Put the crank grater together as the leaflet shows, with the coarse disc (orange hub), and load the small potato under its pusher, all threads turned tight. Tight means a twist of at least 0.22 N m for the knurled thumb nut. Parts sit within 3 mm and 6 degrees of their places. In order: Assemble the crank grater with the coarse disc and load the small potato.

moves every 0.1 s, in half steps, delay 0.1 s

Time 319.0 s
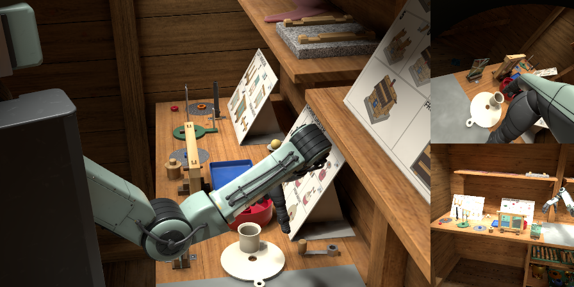C526 R523681526500600500455500589115t519487648i527625649m505626650r484626645e466652473

hold
R496508515503506500500t500503501i500496501m500496500r500496500
R489520540508518504500t500507501i500493501m500493500r500493500
R479534567514528505500t500510501i500491500m500490500r500490500
R474544590517536503500t500511500i500491500m500490500r500490500
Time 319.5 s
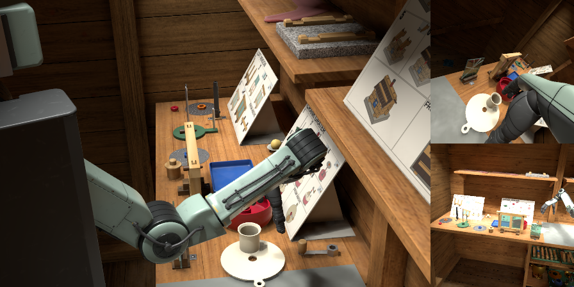C526 R521685535498600506466494594105t520494649i527617650m505619650r484619645e462655473

R468548602520540503500t500510500i500490500m500489500r500490500
R463548606521540502500t500510500i500490500m500489500r500490500
R460550605520540500500t500510500i500489500m500489500r500489500
R459550604520538500500t500511500i500490500m500489500r500489500
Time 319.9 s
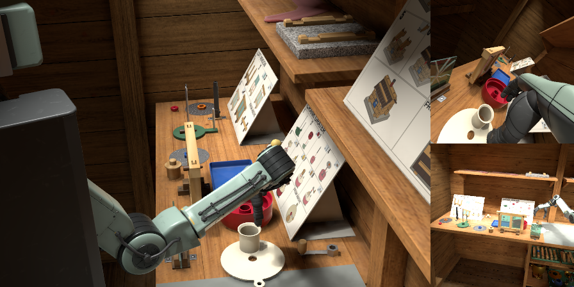C526 R515694556498598518493482598081t520506649i527606650m505606650r484607645e451662475

R458548602520536498500t500511500i500489500m500489500r500489500
R457546598519534496500t500510500i500489500m500489500r500489500
R462538581516528496500t500509500i500489500m500489500r500489500
R472528557512518496500t500509500i500493500m500490500r500489500
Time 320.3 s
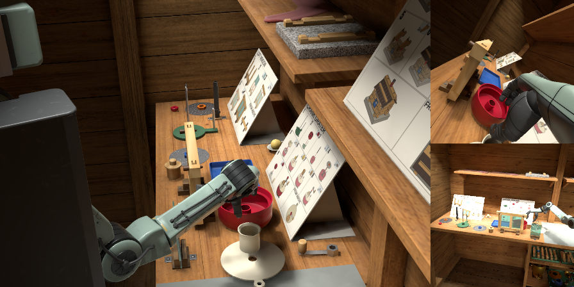C526 R506705578505595529518470594054t520519649i527592650m505592650r484593645e438668477

R483516532508510497500t500509500i500495500m500495500r500495500
Rt500503500i500496500m500496500r500496500
Rt500503500
Rt500503499i500497499
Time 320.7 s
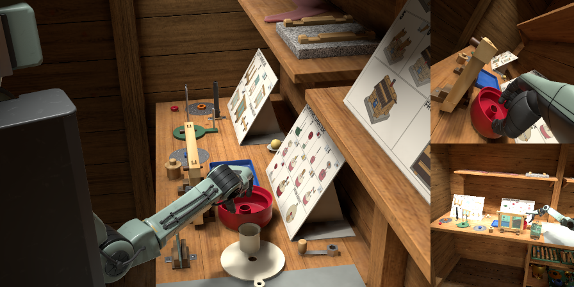C526 R503708584509594533524466591038t520527649i527584650m505584650r484584645e433669478

R498500501t501510498i500494499m500497499
Rt500501500i500499500m500499500
Ri500502501m500501500
hold
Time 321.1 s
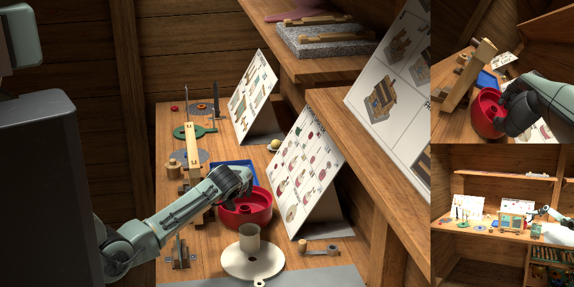C526 R503708584509594533524466591032t520531648i527582650m505582650r484584645e433669478

Rt500499500i500499500m500500501
R500510500t500503500i500495500m500496500r500496500
R501524502500502500500t500505500i500494500m500495500r500495500
R501534502i500494500m500494500r500495500
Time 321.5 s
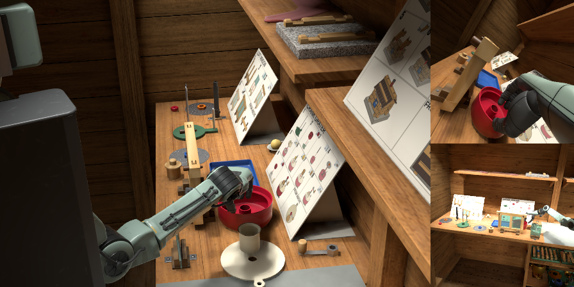C526 R503709584509594533524466591030t520531649i527580650m505581650r484581645e433669478

R500542500t500504500i500494500m500495500r500495500
R500538500t500504500i500494500m500494500r500495500
R500530500t500504500i500494500m500494500r500495500
R500520500t500504500i500494500m500494500r500495500
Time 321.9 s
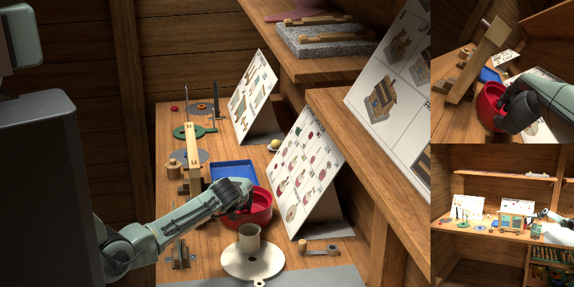C526 R504718585509594533524466591018t520537649i527572650m505574650r484575646e433669478

R500512500t500504500i500494500m500494500r500495500
R499506498t500504500i500493500m500494500r500495500
Rt500504500i500494499m500494499r500495500
R500500500t499504500i500497499m500495499r500495500
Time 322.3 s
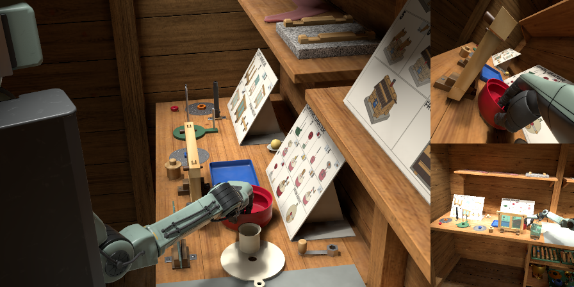C526 R503720585509594533524466591005t520541649i527565651m505566650r484569646e433669479

Rt499500500i500497499m500499500r500494500
Rt501512496i500491497m500497498r500498499
Rt503524491i499485494m501494497r501495498
Rt504531487i499481492m501492496r501494498
